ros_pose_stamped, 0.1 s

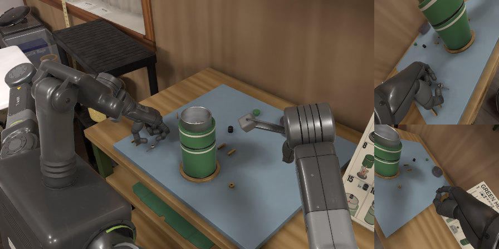R 451 -279 184, -1 0 -100, 88 47 -1, 0, tips 33 78 95, 29 110 122, 5 40 64, -10 38 59, -22 37 54. L 406 175 36, 0 0 -100, -86 50 0, 12, tips 17 -28 106, 18 -66 108, 6 -43 74, -10 -40 66, -21 -39 60. Base. Camera -84 -587 745, 52 62 -59, 74 -67 -6
right_pose: {position: {x: 0.4506, y: -0.2791, z: 0.1841}, orientation: {x: -0.514, y: -0.858, z: 0.001, w: 0.005}}
right_gripper: {position: 0.0000}
right_thumb: {thumb_x: 0.0325, thumb_y: 0.0776, thumb_z: 0.0948}
right_index: {index_x: 0.0285, index_y: 0.1097, index_z: 0.1216}
right_middle: {middle_x: 0.0051, middle_y: 0.0402, middle_z: 0.0642}
right_ring: {ring_x: -0.0098, ring_y: 0.0378, ring_z: 0.0588}
right_little: {little_x: -0.0219, little_y: 0.0374, little_z: 0.0542}
left_pose: {position: {x: 0.4063, y: 0.1752, z: 0.0361}, orientation: {x: 0.499, y: -0.867, z: -0.001, w: 0.001}}
left_gripper: {position: 0.0117}
left_thumb: {thumb_x: 0.0174, thumb_y: -0.0279, thumb_z: 0.1064}
left_index: {index_x: 0.0176, index_y: -0.0656, index_z: 0.1076}
left_middle: {middle_x: 0.0062, middle_y: -0.0435, middle_z: 0.0745}
left_ring: {ring_x: -0.0098, ring_y: -0.0404, ring_z: 0.0660}
left_little: {little_x: -0.0207, little_y: -0.0388, little_z: 0.0598}
base: {forward: 0.0000, left: 0.0000, turn_left: 0.000}

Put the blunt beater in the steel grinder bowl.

right_pose: {position: {x: 0.4506, y: -0.2790, z: 0.1842}, orientation: {x: -0.514, y: -0.858, z: 0.001, w: 0.005}}
right_thumb: {thumb_x: 0.0330, thumb_y: 0.0778, thumb_z: 0.0944}
right_index: {index_x: 0.0284, index_y: 0.1093, index_z: 0.1214}
right_middle: {middle_x: 0.0051, middle_y: 0.0402, middle_z: 0.0641}
right_ring: {ring_x: -0.0099, ring_y: 0.0371, ring_z: 0.0590}
right_little: {little_x: -0.0216, little_y: 0.0376, little_z: 0.0546}
left_pose: {position: {x: 0.4064, y: 0.1751, z: 0.0330}, orientation: {x: 0.500, y: -0.866, z: 0.000, w: 0.001}}
left_gripper: {position: 0.0119}
left_thumb: {thumb_x: 0.0173, thumb_y: -0.0278, thumb_z: 0.1061}
left_index: {index_x: 0.0174, index_y: -0.0658, index_z: 0.1074}
left_middle: {middle_x: 0.0062, middle_y: -0.0434, middle_z: 0.0747}
left_ring: {ring_x: -0.0099, ring_y: -0.0404, ring_z: 0.0656}
left_little: {little_x: -0.0212, little_y: -0.0388, little_z: 0.0600}
base: {forward: 0.0002, left: -0.0001, turn_left: 0.000}
